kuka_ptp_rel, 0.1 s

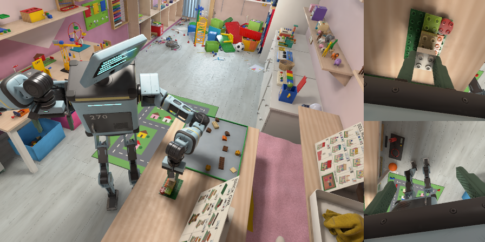R joints 141 34 -78 97 -59 114 -108, 400 -165 425, 0 0 -100, 0 -100 0, 110. L joints 80 56 -57 105 77 -102 13, 474 327 96, -1 0 -100, -50 -86 0, 31. Torso joints 459. Base. Camera 1150 167 1081, -73 19 -65, 19 98 8

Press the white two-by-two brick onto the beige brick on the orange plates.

R: PTP_REL {A1 -0.03, A2 0.04, A3 0.00, A4 -0.01, A5 -0.02, A6 0.00, A7 -0.05}
L: PTP_REL {A1 -0.03, A2 -0.13, A3 -0.07, A4 -0.11, A5 -0.11, A6 0.05, A7 0.00}
L: GRIP(0.2)
